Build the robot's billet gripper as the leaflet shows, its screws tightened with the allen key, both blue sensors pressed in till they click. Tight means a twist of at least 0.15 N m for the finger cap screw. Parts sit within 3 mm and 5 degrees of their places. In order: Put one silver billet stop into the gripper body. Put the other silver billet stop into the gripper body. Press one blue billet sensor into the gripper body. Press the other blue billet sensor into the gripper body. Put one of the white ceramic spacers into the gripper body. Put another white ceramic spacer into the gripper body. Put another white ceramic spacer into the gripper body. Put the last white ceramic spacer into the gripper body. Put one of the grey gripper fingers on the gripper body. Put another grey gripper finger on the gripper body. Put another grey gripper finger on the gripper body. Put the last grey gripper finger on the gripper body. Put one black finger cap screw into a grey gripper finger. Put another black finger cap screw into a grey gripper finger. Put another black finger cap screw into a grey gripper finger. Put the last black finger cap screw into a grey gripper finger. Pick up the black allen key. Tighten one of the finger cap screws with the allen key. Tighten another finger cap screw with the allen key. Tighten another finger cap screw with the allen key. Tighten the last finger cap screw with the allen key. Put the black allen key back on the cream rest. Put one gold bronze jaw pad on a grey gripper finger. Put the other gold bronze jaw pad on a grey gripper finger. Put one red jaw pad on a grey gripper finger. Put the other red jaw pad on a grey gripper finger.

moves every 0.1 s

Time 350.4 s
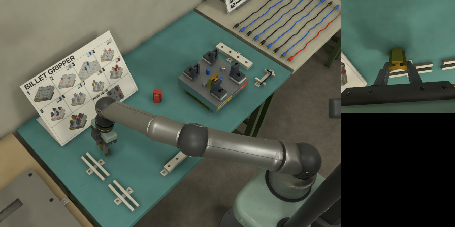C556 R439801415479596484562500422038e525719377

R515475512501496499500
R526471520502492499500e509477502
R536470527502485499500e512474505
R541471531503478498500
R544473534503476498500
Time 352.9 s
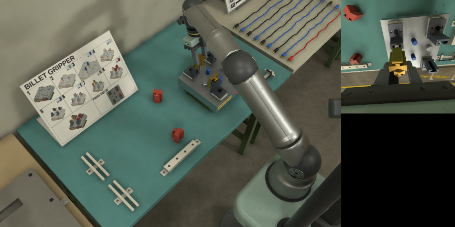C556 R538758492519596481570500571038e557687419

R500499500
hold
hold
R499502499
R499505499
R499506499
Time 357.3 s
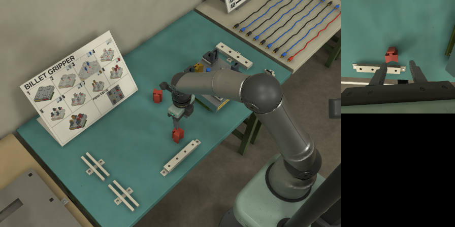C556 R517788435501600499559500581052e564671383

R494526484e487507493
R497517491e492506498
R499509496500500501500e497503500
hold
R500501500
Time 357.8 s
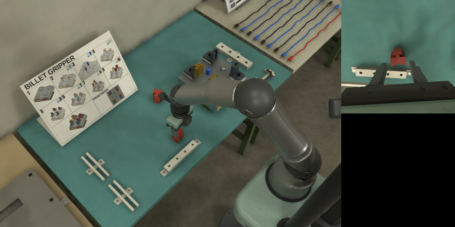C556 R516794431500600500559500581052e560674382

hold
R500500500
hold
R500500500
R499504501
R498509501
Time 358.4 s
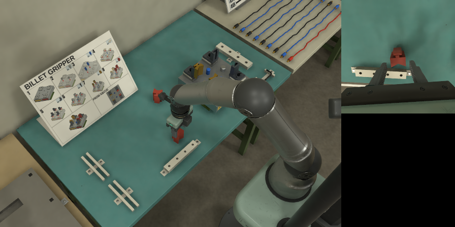C556 R516795431500600500559500581052e559674382

R498514501
R499516500
R500514500
R500510500
hold
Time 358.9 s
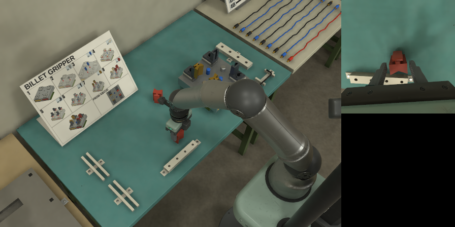C556 R515802431500600500559500581052e555677384

hold
R501500500
hold
R500500500
hold
R500500500500499500460
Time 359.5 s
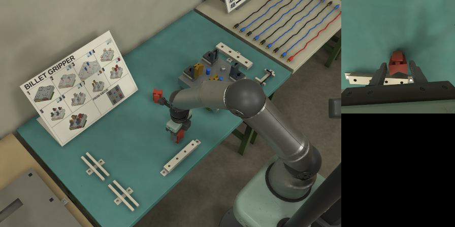C556 R515803431500600500559500581052e555677384

R500500500500499500460
R500500500500500500460
R499500500499500500490
R499500500499500500490
R500500500500500500490
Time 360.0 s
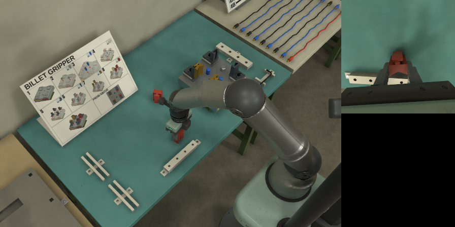C556 R515803431500600499558500581038e555678384

hold
hold
hold
hold
R500491500
R500481501500501500500
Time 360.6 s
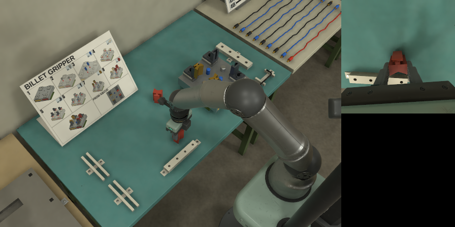C556 R516801431500600499558500581038e556677384

R502466504
R504454509500501501500
R509447517500502501500e528482496
R513447525500502500500
R517451532500502500500
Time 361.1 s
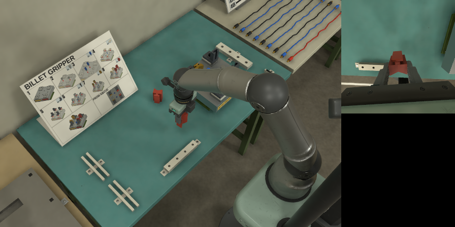C556 R519778438500600500561501580038e569668382

R521455539500503500500
R523461543500503500500
R524465545501503500500
R526470548
R528474550500502500500
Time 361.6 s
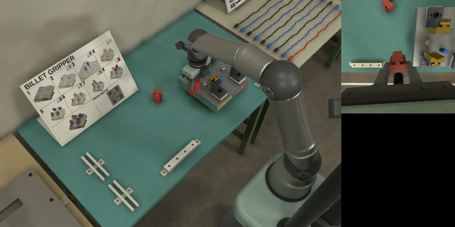C556 R532757462500600500564500577038e576665390

R528480551500503500500e491508523
R528483552500503499500
R528487553501503500500
R529492554501502500500
R530497553501502500500
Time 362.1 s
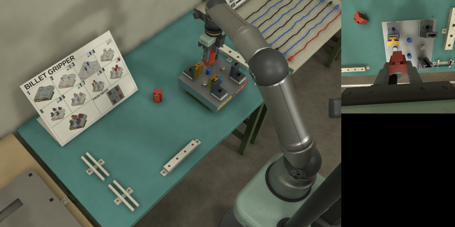C556 R548749492500600499568500573038e571672406

R528503552500503500500
R525512545
R519519536501501500500e495521531
R511519521
R504515508
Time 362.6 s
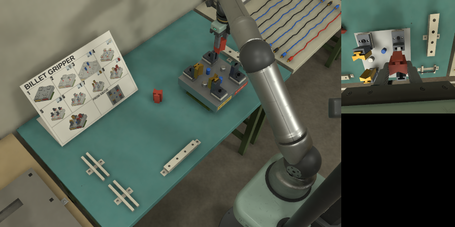C556 R559756513500600500570500571038e569683425

R502508502
hold
R500500500
R499499499
hold
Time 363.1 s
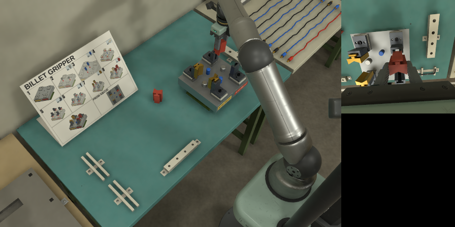C556 R560759514500600500570500571038e569683426

hold
R500501499
R500504499
R500505500
R500504500
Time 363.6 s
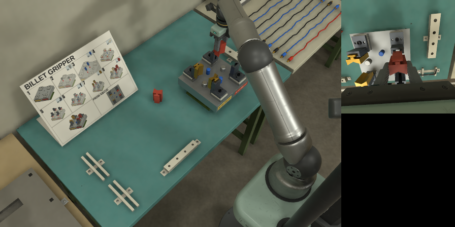C556 R560761514500600500570500571038e569684426

R500502500
R500501499500500500500
hold
hold
R501496499
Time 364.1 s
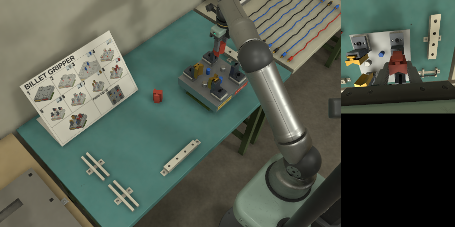C556 R559762514499600501570500571038e569683425

R501491499
R501491499
hold
hold
hold
R500501501
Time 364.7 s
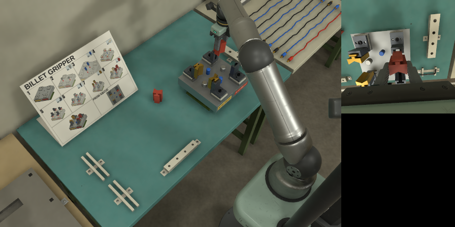C556 R560760514500600500570500571038e569683425

R501503501501501500500
R501504500
R500503500
hold
hold
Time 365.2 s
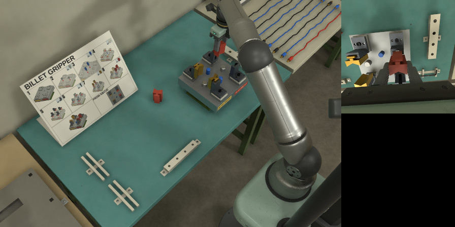C556 R559761514499600501571500571038e569683425

hold
R501507500
R501514500
R501518500
R501518500
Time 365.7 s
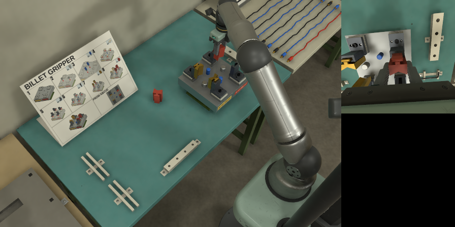C556 R559768514499600501571500571038e568685426

R501517500
R501513499
R501506499
hold
hold
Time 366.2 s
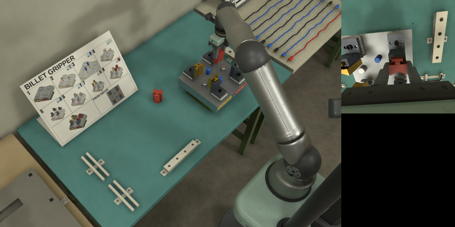C556 R559773514499600501571500571038e567686428

R502501499500500500510
hold
R500500500
hold
hold
hold
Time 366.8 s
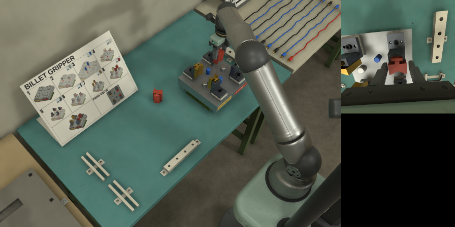C556 R560773514499600501571500571048e567686428

R500491500500500500504
R499479500500501500500
R497465498499504500500e501494493
R493456497499508500500
R484451493500512500500
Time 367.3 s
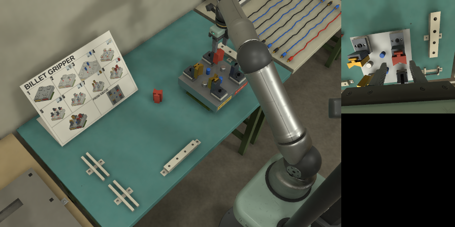C556 R558759513500600500575500566052e568683425

R474453488500516500500
R459472481500517500500
R449495477499518500500
R447515476499518500500e474510484
R449528477500517500500e471514485
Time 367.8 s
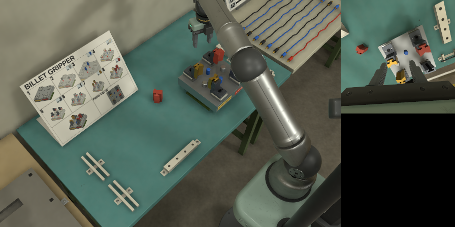C556 R536749503500600500592500538052e560683416

R452535478500517500500
R455538480500518500500
R458541481500518500500
R459544481500517501500
R460545482500517501500
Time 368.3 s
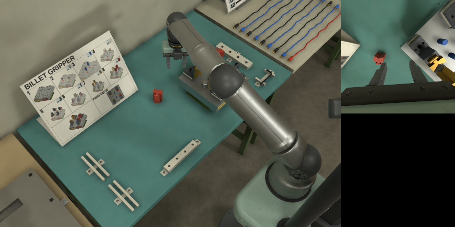C556 R511770492500600500600500505052e546693410

R462546483499517500500e475529493
R466543484500514500500e476529494
R473537487500510501500e482524495
R482527492500506501500e489517498
R490518496
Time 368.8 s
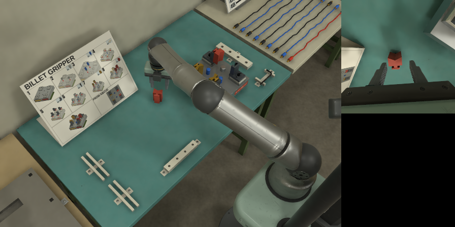C556 R495792484500600500598500482052e535707407

R495509498
R498504499
hold
hold
hold
R500504500
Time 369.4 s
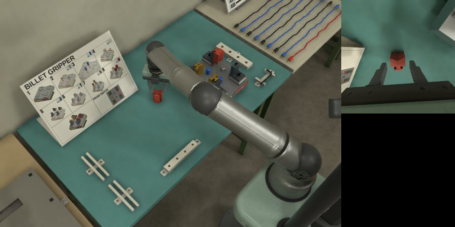C556 R493794483500600500598500482052e534709407

R500509500500501500500
R500514501
R500516501
R500514500
R500510499
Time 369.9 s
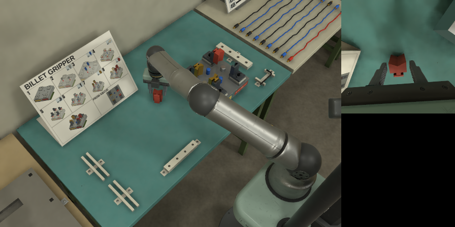C556 R493801484500600500598500481052e533712408

R500505500
hold
hold
hold
R499500500500500500460
R500500500500500500460
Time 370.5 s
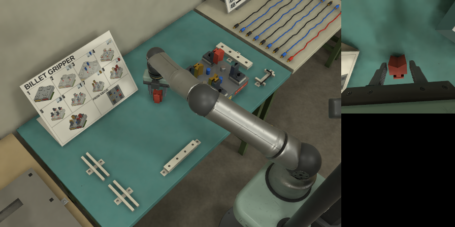C556 R493803484500600500598500481050e533712409

R500500500500500500460
R500500500500500500490
R500500500500500500490
R500500500500500500490
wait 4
R500491500
R501480500501499500500
R504464501501496500500
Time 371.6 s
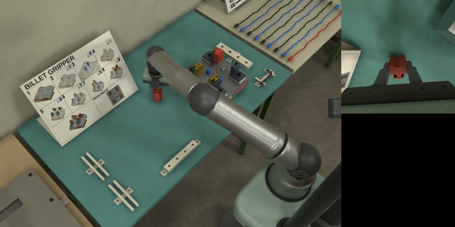C556 R493799484500600500598500482038e534710408

R509452502500492500500
R518445504500487500500e517470497
R527444506500484500500e520469497
R534448508499483500500e523469499
R541452509499482500500
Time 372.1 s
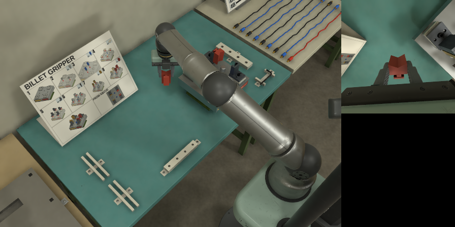C556 R505771486500600500600500507038e544694406

R547458511500482500500
R551463512500482500500
R554470512500482499500
R557475512500483499500
R558480513500483500500
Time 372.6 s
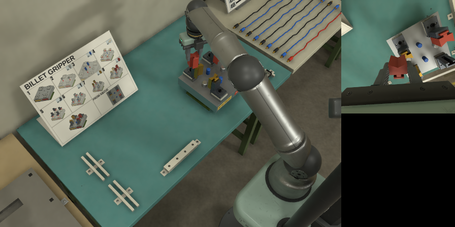C556 R533753493500600500592500540038e561679407

R560485514500482500500e526486507
R561492514499482499500
R559500513500483499500
R551511512500486500500
R541519509500489500500
